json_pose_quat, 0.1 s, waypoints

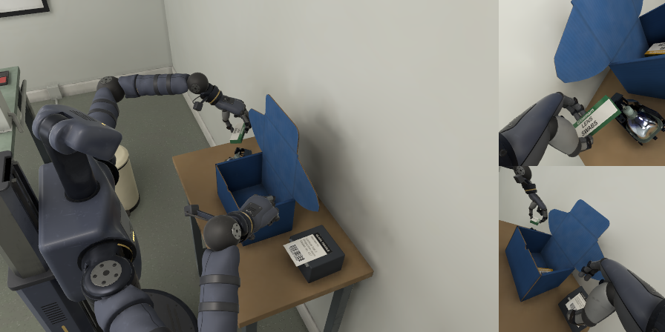R 432 -174 997, 30 21 -93, 75 54 37, 65, tips 15 6 125, 24 86 125, 7 87 125, -10 40 66, -21 39 59. L 568 325 909, 20 -6 -98, -83 51 -20, 35, tips 15 -21 124, 23 -72 125, 6 -71 125, -10 -43 56, -22 -42 51. Base. Camera 170 -749 1738, 28 70 -66, 93 -38 0
{"right": {"position": [0.432, -0.174, 0.997], "rotation": [0.088, 0.448, 0.874, 0.168], "gripper": 0.065, "thumb": [0.015, 0.006, 0.125], "index": [0.024, 0.086, 0.125], "middle": [0.007, 0.087, 0.125], "ring": [-0.010, 0.040, 0.066], "little": [-0.021, 0.039, 0.059]}, "left": {"position": [0.568, 0.325, 0.909], "rotation": [0.072, -0.488, 0.867, -0.077], "gripper": 0.035, "thumb": [0.015, -0.021, 0.124], "index": [0.023, -0.072, 0.125], "middle": [0.006, -0.071, 0.125], "ring": [-0.010, -0.043, 0.056], "little": [-0.022, -0.042, 0.051]}, "base": [0.000, 0.000, 0.000]}

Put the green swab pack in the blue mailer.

{"right": {"position": [0.433, -0.174, 0.997], "rotation": [0.084, 0.454, 0.871, 0.169], "thumb": [0.015, 0.007, 0.125], "ring": [-0.010, 0.041, 0.065], "little": [-0.022, 0.039, 0.058]}, "left": {"position": [0.523, 0.273, 0.930], "rotation": [0.072, -0.399, 0.910, -0.087], "gripper": 0.021, "thumb": [0.016, -0.033, 0.122], "index": [0.023, -0.067, 0.124], "middle": [0.006, -0.067, 0.123], "ring": [-0.010, -0.042, 0.056], "little": [-0.021, -0.041, 0.052]}}
